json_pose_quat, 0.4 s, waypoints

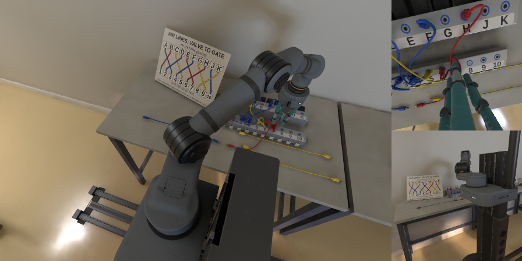R -222 -545 93, 0 0 -100, -86 -51 0, 30. Base. Camera -37 100 796, 19 -54 -82, -95 -32 0
{"arm": {"position": [-0.222, -0.545, 0.093], "rotation": [0.003, -0.869, 0.495, 0.000], "gripper": 0.030}, "base": [0.000, 0.000, 0.000]}

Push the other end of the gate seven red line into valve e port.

{"arm": {"position": [-0.222, -0.545, 0.158], "rotation": [0.002, -0.869, 0.495, -0.001]}}
